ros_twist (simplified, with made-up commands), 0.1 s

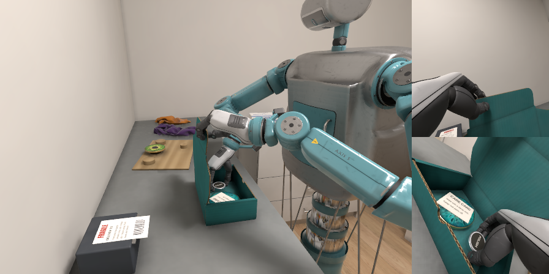R 422 -67 18, 1 0 -100, 97 26 1, 41, tips 14 17 124, 21 74 125, 5 73 125. L 495 55 251, 35 -74 -57, -80 7 -59, 0, tips 19 -41 123, 23 -55 126, 4 -50 124. Base. Camera 645 626 443, -24 -92 -32, -96 26 -3

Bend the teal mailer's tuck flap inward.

right_twist: {linear: {x: 0.000, y: 0.000, z: 0.000}, angular: {x: 0.00, y: 0.00, z: 0.00}}
right_gripper: {position: 0.027}
right_thumb: {thumb_x: 0.013, thumb_y: 0.001, thumb_z: 0.000}
right_index: {index_x: 0.000, index_y: 0.000, index_z: 0.000}
right_middle: {middle_x: 0.000, middle_y: 0.000, middle_z: 0.000}
left_twist: {linear: {x: -0.028, y: 0.002, z: -0.034}, angular: {x: -0.06, y: -0.69, z: -0.01}}
left_gripper: {position: 0.000}
left_thumb: {thumb_x: -0.011, thumb_y: -0.001, thumb_z: 0.006}
left_index: {index_x: 0.000, index_y: 0.000, index_z: 0.000}
left_middle: {middle_x: 0.000, middle_y: 0.000, middle_z: 0.000}
cmd_vel: {linear: {x: 0.000, y: 0.000}, angular: {z: 0.00}}
